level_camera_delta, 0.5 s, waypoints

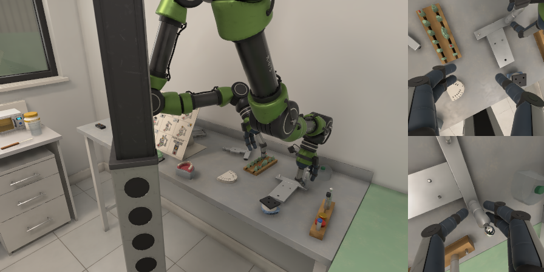R 406 589 889, 21 96 16, 78 -27 57, 26, tips 0 -22 146, 12 21 147, -12 21 147. L 214 488 944, 26 97 0, 31 -9 -94, 69, tips 0 44 145, 12 -43 147, -12 -43 147. Base. Camera 639, 0 41 91, 100 0 0

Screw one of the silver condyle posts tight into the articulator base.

R503499499500360500501t500501500i500500500m500500500 L500500500500500500501t500500500i500500499m500500499
